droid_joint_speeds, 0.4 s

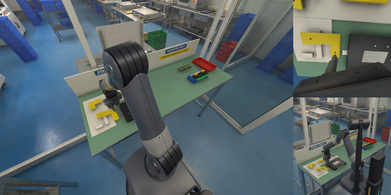R joints -10 36 93 0 50 -10, 485 76 79, 1 0 -100, 35 -94 1, 33. Torso joints 474. Base. Camera 8 114 692, 56 -33 -76, -51 -86 0

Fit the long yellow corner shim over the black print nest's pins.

[-0.05, 0.01, 0.00, 0.00, -0.05, 0.35, 0.41, 0.000, 0.000, 0.000, 0.000]
